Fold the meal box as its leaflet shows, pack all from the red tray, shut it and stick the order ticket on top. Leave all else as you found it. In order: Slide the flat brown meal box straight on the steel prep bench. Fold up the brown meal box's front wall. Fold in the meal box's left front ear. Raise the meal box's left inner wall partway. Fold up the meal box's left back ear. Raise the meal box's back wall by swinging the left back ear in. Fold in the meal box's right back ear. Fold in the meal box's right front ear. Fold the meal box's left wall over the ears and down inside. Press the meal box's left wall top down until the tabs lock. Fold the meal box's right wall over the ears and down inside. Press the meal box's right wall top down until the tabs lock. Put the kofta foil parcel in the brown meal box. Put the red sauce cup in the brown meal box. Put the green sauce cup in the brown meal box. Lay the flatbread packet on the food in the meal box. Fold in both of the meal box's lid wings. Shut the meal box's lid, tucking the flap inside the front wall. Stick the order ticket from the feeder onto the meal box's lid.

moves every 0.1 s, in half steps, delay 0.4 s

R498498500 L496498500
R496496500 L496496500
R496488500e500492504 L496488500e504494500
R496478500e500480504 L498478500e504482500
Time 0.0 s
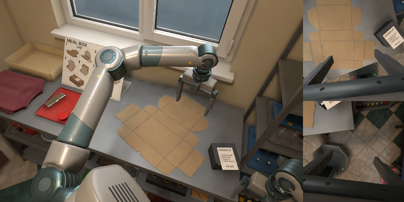C547 R597693305500600500581500442128e638638232 L553672403500600500581500442128e469617403

R498464498e500468502 L498464498e504470500
R498454498e500456502 L496454498e504458500
R498442498e500448504 L496442498e504450500
R496432500e500440504 L496432500e504442498
R496430500e500440506 L496430500e504440498
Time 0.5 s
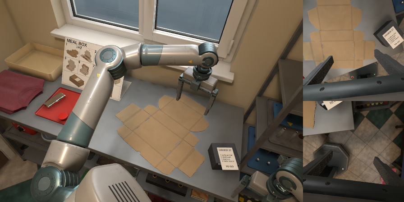C547 R597691306500600500581500442128e638637232 L553670403500600500581500442128e469615403

R496432500e500440504 L496432500e506440498
R498436500e500442504 L498438500e506444498
R498438500e500442504 L498440500e506446498
R498442500e500446504 L498444500e504448500
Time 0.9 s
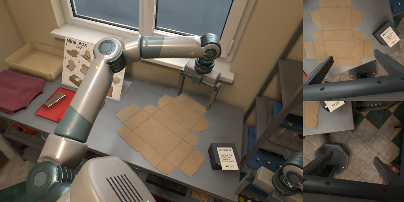C547 R597682305500600500581500442128e638629232 L553661403500600500581500442128e469607403

R496442500e500444504 L496442500e504446500
R496444500e500446504 L496444500e504448500
R496444500e500446504 L496444500e504450500
R496446500e500448504 L496446498e504450500
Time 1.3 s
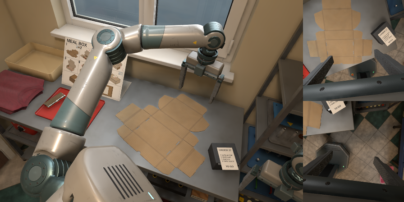C547 R597672305500600500581500442128e638619232 L553651403500600500581500442128e469598403

R498442500e500448504 L496444498e504450500
R498444500e500448504 L496444498e504450500
R498446498e502448504 L496446500e504450500
R496444498e502446504 L496444500e504448500
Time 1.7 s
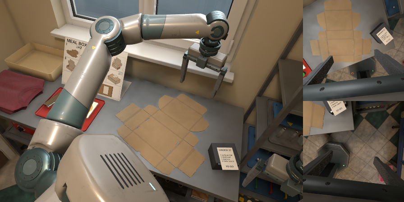C547 R597663305500600500581500442128e638610232 L553642403500600500581500442128e469589403

R496440498e500444504 L496440500e504446500
R496440500e500444504 L496440500e504446500
R496442500e500444504 L496442500e504448500
R496444500e500446504 L496444500e504448500
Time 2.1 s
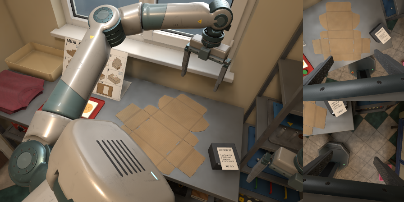C547 R597655305500600500581500442128e638602232 L553634403500600500581500442128e469580403

R496442500e500446504 L496444500e506448500
R496442500e500446504 L496444498e506448500
R496442500e500446504 L496442498e506448500
R496446500e502448504 L496446498e504450500
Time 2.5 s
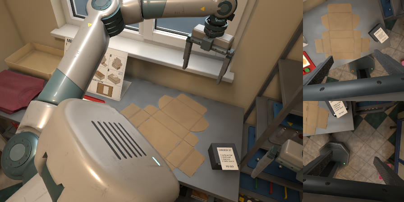C547 R597646305500600500581500442128e638593232 L553625403500600500581500442128e469571403

R496456498e502452504 L496456500e504454502
R498466498e502462502 L496468500e504464502
L496480500
hold
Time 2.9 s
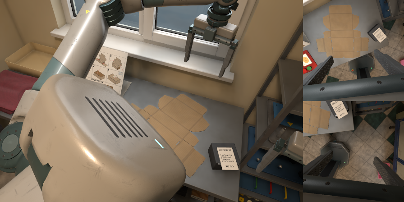C547 R597637305500600500581500442128e638584232 L553616403500600500581500442128e469562403

R496494500
hold
hold
hold
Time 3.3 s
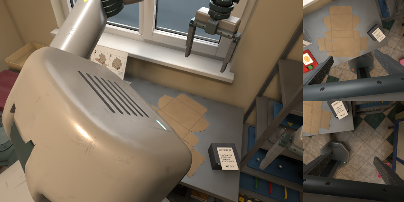C547 R597632305500600500581500442128e638577232 L553611403500600500581500442128e469556403

hold
B500507507
B498520520
B497534534
B495546546
B494553553
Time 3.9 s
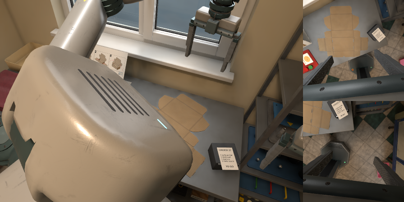C547 R597632306500600500581500442128e638577232 L553611403500600500581500442128e468555403

B494553553
B495547548
B496536537
B498521523
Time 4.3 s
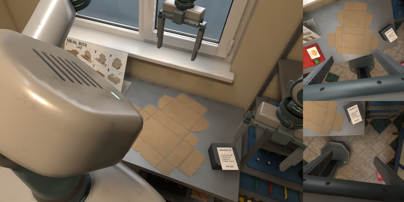C547 R577632328499600500588500452128e628576256 L522611419499600500588501452128e442555409

hold
hold
hold
hold
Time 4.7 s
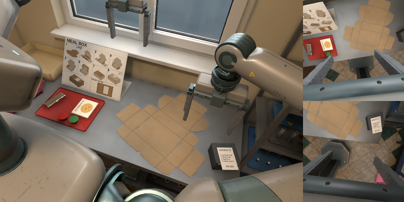C547 R548631350501600499593499464128e609577286 L481611433501600499593499464128e404555412

hold
hold
hold
hold
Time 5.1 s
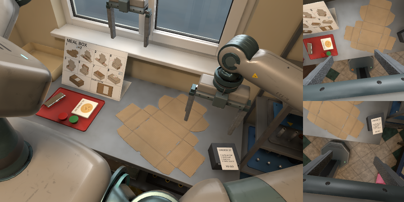C547 R551632350499600500593501464128e608577289 L484611433499600500593501464128e401555412

hold
hold
hold
hold
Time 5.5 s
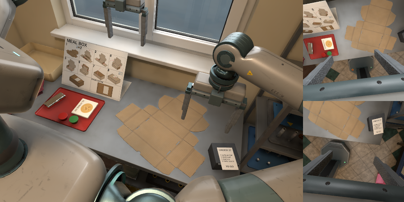C547 R549632350500600500593500464128e607577290 L481611434500600500593500464128e400555412

hold
R494508494497528522460 L494518498483478479460
R492518490494558544460 L496536498464454460460
R492526490489582562460 L496546500448434448460
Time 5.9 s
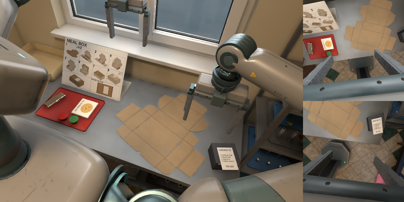C547 R550632350500600500593500464128e607577289 L483611433500600500593500464128e400555412

R488526491485590567460 L496546502440426445460
R490526494481594569460 L498540506436422447460e385608521
R492524496477594569460 L500534510432420451460e389608511
R496524498473594569460 L503528516430420455463e394606501
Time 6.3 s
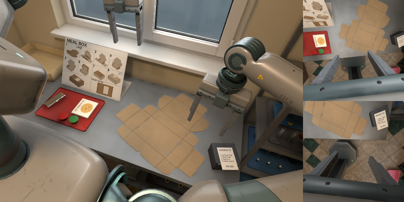C547 R549634349486599499585511448086e609580285 L482614433512599490597486478077e395559414

R498524500469592567483 L505528520428420457500e406606498
R500524504465592567500 L505526528426422461500e410602490
R502526506461590566500 L505526534421422465500
R506528508457590566500 L502528540419424468500
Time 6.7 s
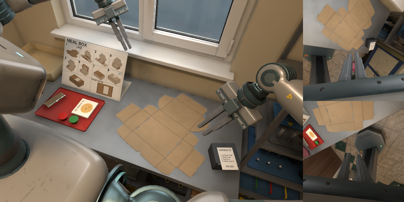C547 R548638348451587505540528413004e611590268 L483621434547583471587460528000e376575418

R508530508455588566500 L502532544417424470500
R510532510451586566500 L502534546417426474500
R513532513449584566500 L502538550415426476500
R515536515447584566500 L500542552413428478500
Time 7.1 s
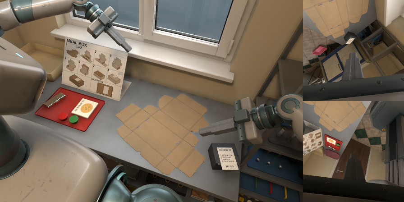C547 R548643349428567521484513402000e609597252 L484626439575558469556467576000e361591417

R517538517445582566500 L500550554413430480500
R517542517443580566500 L500556556411430482500
R519544517443578568500 L500562556411432484500
R521548519441578567500 L500570556409432486500
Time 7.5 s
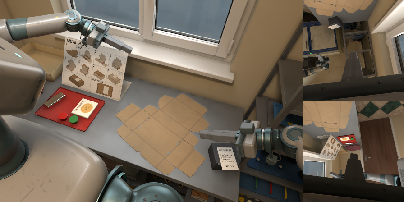C547 R550648351422547542443475422000e607600240 L485631446592534482517504598000e351604413

R523552521439578567500 L500578554408432488500
R523554523439576567500 L502586552408432490500
R523558523439576567500 L502594548408432492500
R523560525439576567500 L502602546410432494500
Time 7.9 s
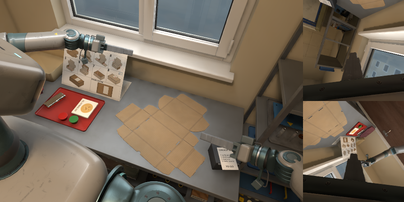C547 R552655354430536562435432465000e604600233 L486640455597522505484551585000e346612410

R525564525441574567500 L504606540412434496500e555486524
R523562525445570562500 L505602532418438498500e563486527
R519558523452562554500 L505596526426444501500
R517556523454560550500 L505592520432446503500
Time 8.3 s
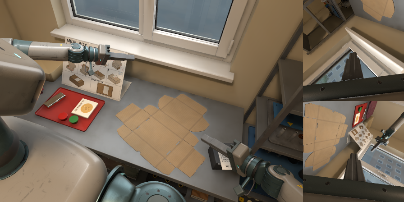C547 R556663358446536576462409516000e604600232 L486654464592526529464585538000e348614411

R519564525452564552500 L507602514428442505500
R521572531448572556500 L512612511424434507500
R522580535443578560500 L514622507419428510500
R522586539441582559500 L516626499417424514500
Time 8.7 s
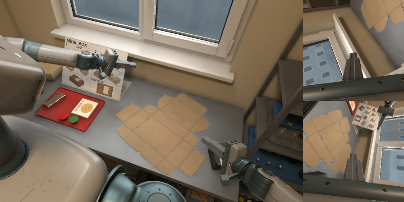C547 R560673363462544582506413549000e605601235 L488670469580541543462591485000e357612414

R522588543441586557500 L518624493419422516500
R520590543440588553500e514538631 L519620487421420519500
R520590545440590549500e510536643 L519614477423416521500
R518588547442592543500e503534650 L519604471427416523500
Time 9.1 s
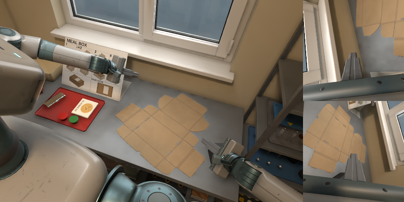C547 R564685368478558579552439559000e608605244 L490689472562563547473573437000e371610419

R518584547442592538500 L522594465431416523500
R516580547444590534500 L522582461437416523500
R512570541449582528500 L518566459447422520500
R508560536455574522500 L514548463457428518500
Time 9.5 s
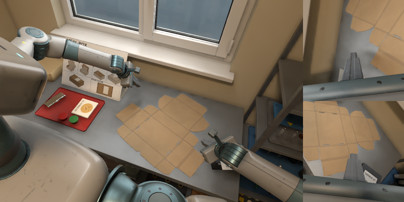C547 R568700376492577563590478538000e610611262 L493708471536586536504537407000e394610421

R507552532459570518500 L509536468465432516500
R506554534455576516500e460528628 L505526474471440515500
R506558536451584516500e448532640 L501520478477448513500
R504550536455578514500 L499510484486464509500
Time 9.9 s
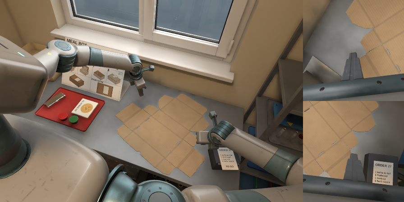C547 R572713383501592539600502494000e609616285 L497721466513598515543508410000e418620416

R501538528464564510500
R497522516476542507500
L492496490
hold
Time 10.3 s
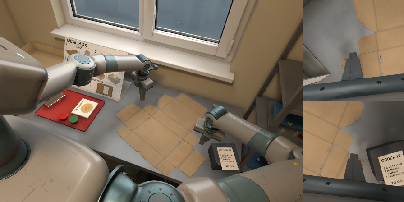C547 R573722389503599514588504452000e603621305 L498726463502600501570500428000e437628407

hold
hold
hold
hold
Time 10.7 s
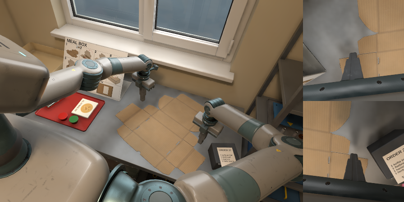C547 R573726392500600500574500433000e597624317 L498727462500600499574500432000e444630402

hold
hold
R498496498
R498494498
hold
R496496498
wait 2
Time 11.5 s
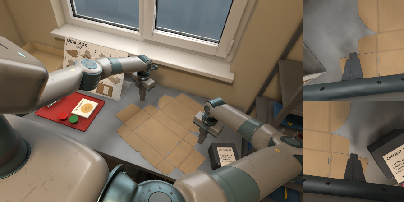C547 R574726392500600500574500432000e597624317 L498727462500600500574500432000e444630403

R500524498 L494516494
R502550500 L492524492
R502560500 L493522488
R500542500
hold
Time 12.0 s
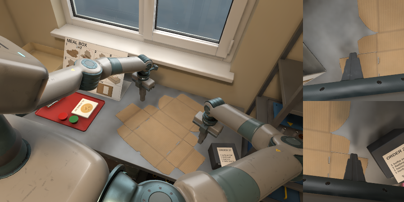C547 R573726392500600500574500432000e597624317 L498727462500600500574500432000e444630403

hold
hold
R498500498
hold
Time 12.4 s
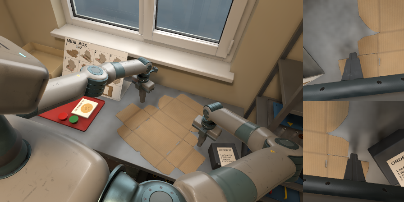C547 R574734392500600499574500432000e595629318 L498730462500600500574500432000e450634397

hold
L496502500506500496500e461494528
L494508498510500492500
L490512494512500491500
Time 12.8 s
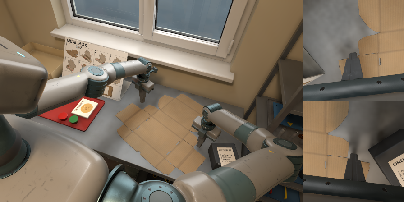C547 R574735392500600500574500432000e595629318 L498730462500600500574500432000e450634397

R496496500 L489516487513500487500
R496500500 L493518488513500485500
R498516500 L496528490515500483500
R498532500502502500500 L498536492517500483500
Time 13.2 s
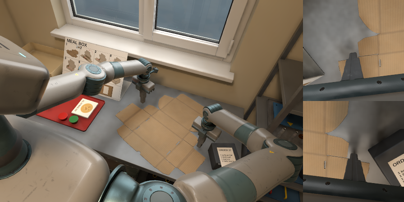C547 R574735392500600500574500432000e595629318 L499731463501600503574501432000e445633401

R498536500e485520515 L498536492513500487500
R494528500 L498528490
R486514499 L497516484
R478506499500498498500 L491506478
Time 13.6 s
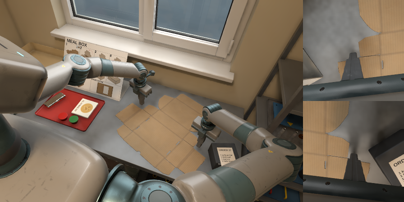C547 R574736392500600500574500432000e595630319 L498735462508599510574501432000e430630409

R474500503500492498500 L473500471498494500500
R470500509500486500500 L451498470496488504500
R469500515500484500500 L435500467492482506500
R469500519500482500500 L431500465492480506500
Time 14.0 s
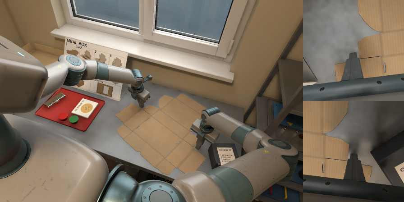C547 R573741392500600500573500432000e593632320 L498740461513598516574501432000e425632410

R467500521500480500500 L430498463490480506500e453484516
R465500520500480500500 L432498463490480506500e457482514
R465500520502480500500 L434498463490482506500
R465500520502482500500 L434500463492482506500
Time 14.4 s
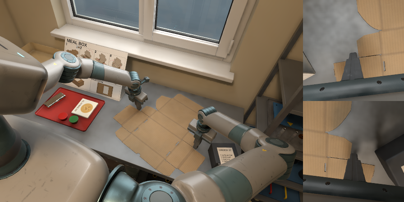C547 R570741393500600500577500436000e592632322 L493740456511598515577501436000e419630413

R467500521502482500500 L437498465492482506500
R467500519500484502500 L439498465492484506500
R467500519500484502500 L443498467492484506500
R469500517500484500500 L445500468492484504500
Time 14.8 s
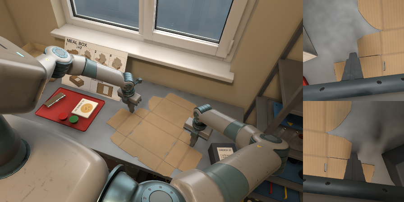C547 R566741396501600500583499445000e590633325 L482740451507599511584500445000e411626416

R469500517502484500500 L449500468492486504500
R471500515502486500500 L453500468492486504500
R471500513502488500500 L455498470492488504500
R473500511500488500500 L461498472494488502500e476496503
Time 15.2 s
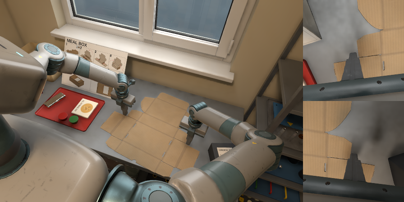C547 R561741399500600500588500453000e587634329 L473740445503600507588501453000e404624417

R475500511500490500500 L463500476494490502500e480494503
R480494509500490502500e487498519 L469500479494490502500e484498501
R492476510 L477502487
R504460508 L486502495
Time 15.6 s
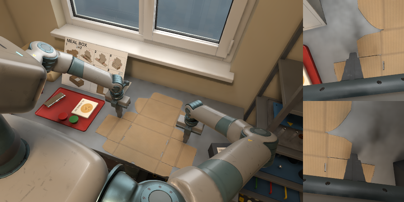C547 R557741402501600500592500460000e585634331 L465741441501600503592501460000e398624418

R508460504 L492502500
hold
hold
hold
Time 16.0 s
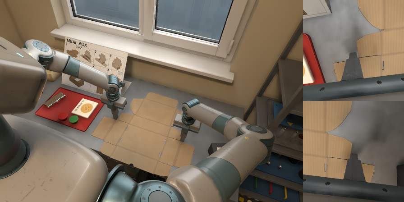C547 R554740404500600500594500465000e584634334 L460741438500600500594500465000e394623419

hold
R490498498500500498540 L496498500
R448498492500500498540 L496480500
R399500486500500500540 L498462492504500500500
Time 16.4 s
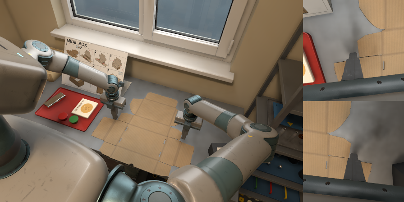C547 R555736404500600500594500465000e585631333 L460741438500600500594500466000e393623419

R359500478500500500540e462514538 L502460454514500497500
R345498475500500500540e452518546 L502472410526500491500
R341500475500500500533e444520552 L502486372535502488500
R345504475e438526551 L506490354539502484500
